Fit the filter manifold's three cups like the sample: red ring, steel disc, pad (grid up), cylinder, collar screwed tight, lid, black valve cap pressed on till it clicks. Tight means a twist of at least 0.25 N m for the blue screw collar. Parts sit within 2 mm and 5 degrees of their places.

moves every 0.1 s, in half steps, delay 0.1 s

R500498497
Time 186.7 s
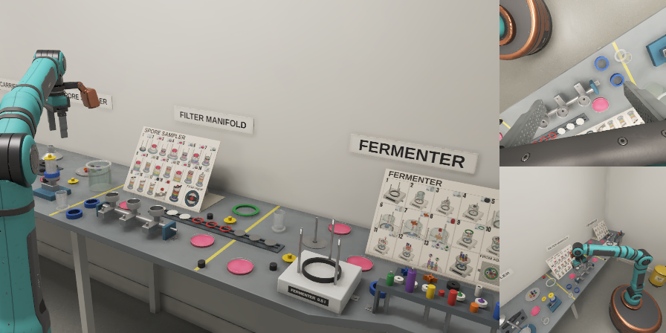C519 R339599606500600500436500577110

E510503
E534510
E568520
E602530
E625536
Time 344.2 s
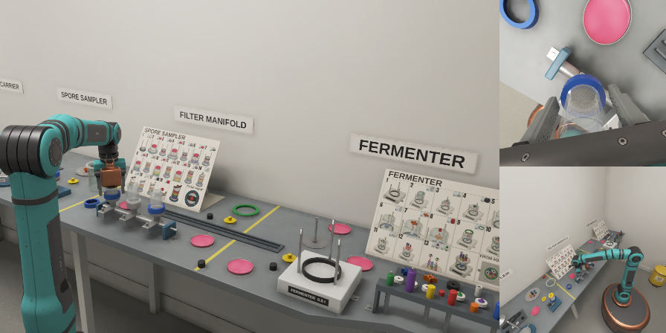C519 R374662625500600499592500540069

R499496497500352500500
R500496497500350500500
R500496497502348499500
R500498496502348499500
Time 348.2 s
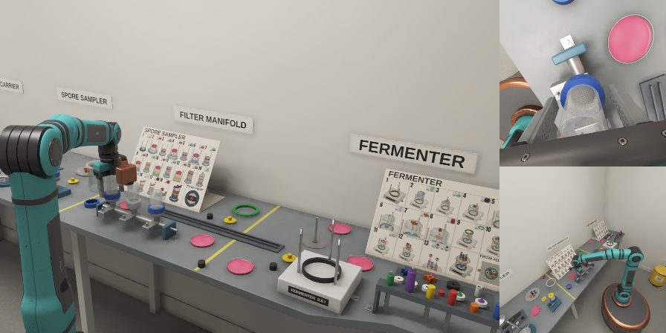C519 R374662625500600500566500575072

R500430497500494500500
R497392497500482500500
R494372502500456500500
R485376510500424500500
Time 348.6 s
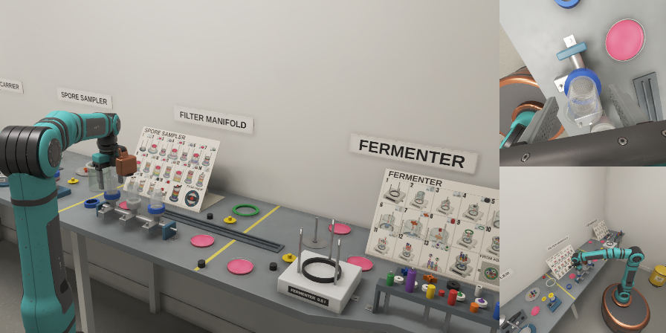C519 R374651625500600500562500578072

R473400520500396500503
R459428533500376500500
R450454542500366500500
R444472546500362500500
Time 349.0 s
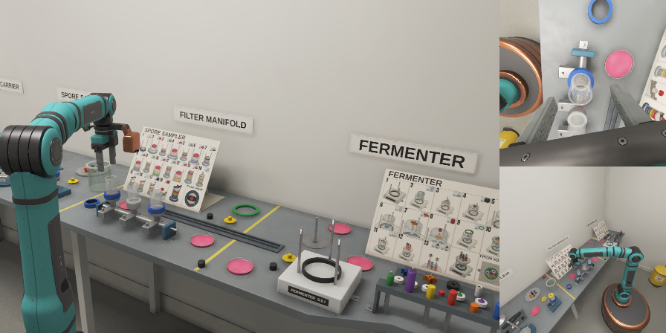C519 R370635629501600500511500599075

R443484547500362502500
R445494545502362502500
R447500544501362503500
R449508544502362501500
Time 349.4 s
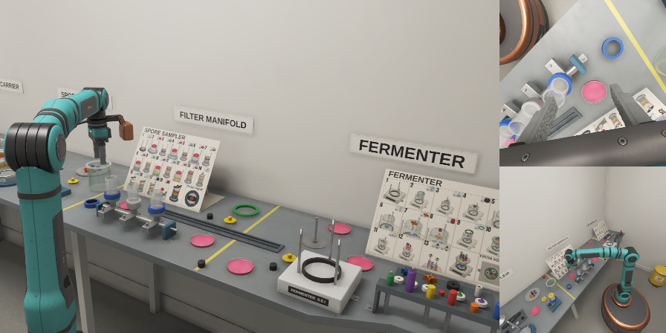C519 R361633637500600500440500580075

R449514543500362500500
R449524542500362500500
R451538541500362500500
R451560541500364502500
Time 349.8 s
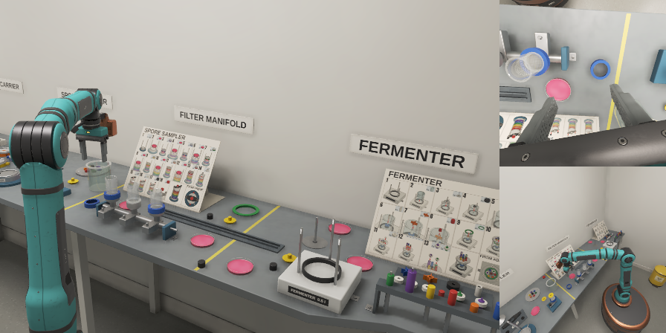C519 R353636644500600500401501516075

R454592539500374502500
R461624533502394502500
R472648522502420501500
R482658513502448501500
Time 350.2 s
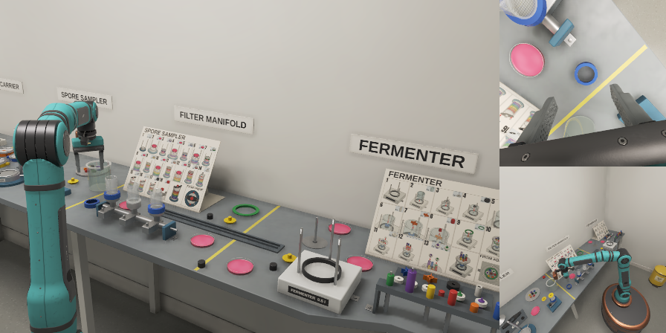C519 R346651651500600500413500450075

R490646505500472500500
R496616502500488500500
R498576499
R500540497502498501500
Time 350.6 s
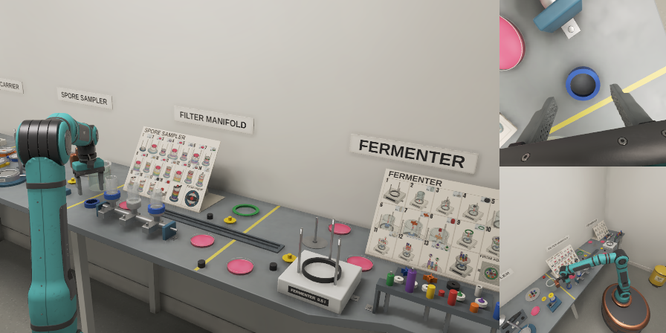C519 R344674652500600500423500436075

hold
hold
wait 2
R498512499
R498526499
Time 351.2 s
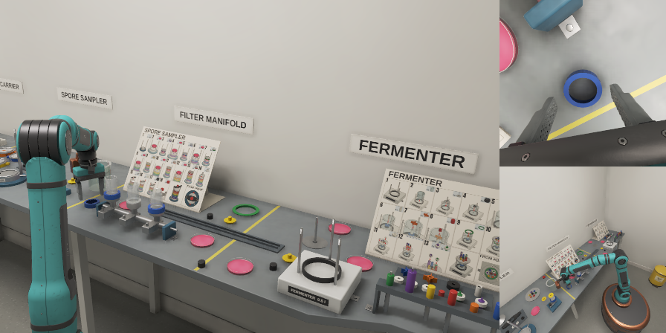C519 R344677652500600500424500435075

R498540499
R498542499
R498530499
hold
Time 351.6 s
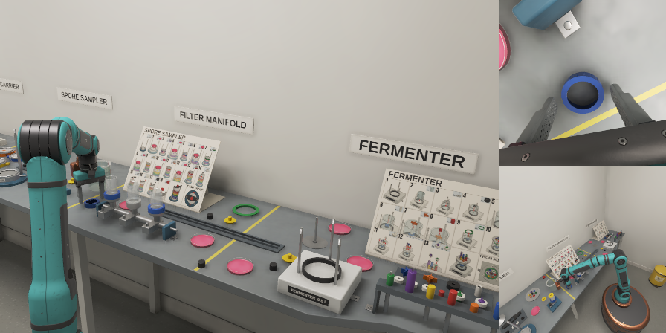C519 R344683652500600500424500435075

hold
R500498497500500500460
R500496497500500500460
R500496497500500500460
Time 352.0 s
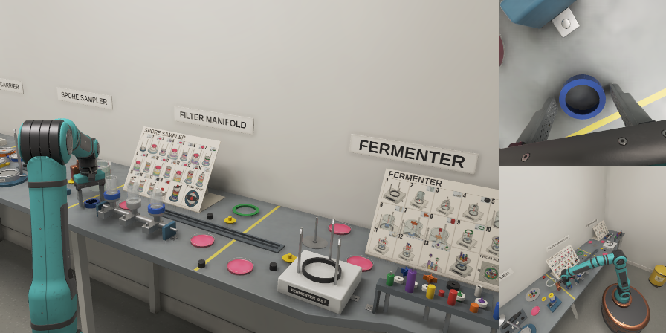C519 R344685652500600500424500435075

R501496498500500500460
R501494498500500500490
R501476498500500500490
R500452497500498500490
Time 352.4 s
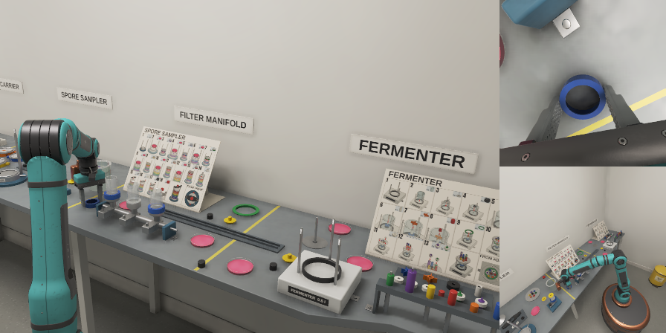C519 R344685652500600500424500435058

R508410494500494500500
R519376487500484500500
R541352477500468500500
R561348466500448500500
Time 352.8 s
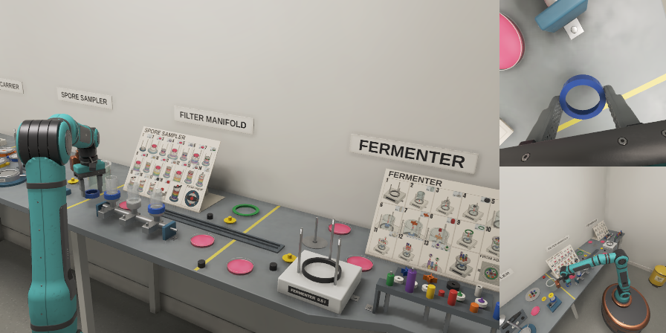C519 R345674652500600500426500433058

R583356456500428500500
R600364444500410500500
R609378435500396500500
R613392426501386497500
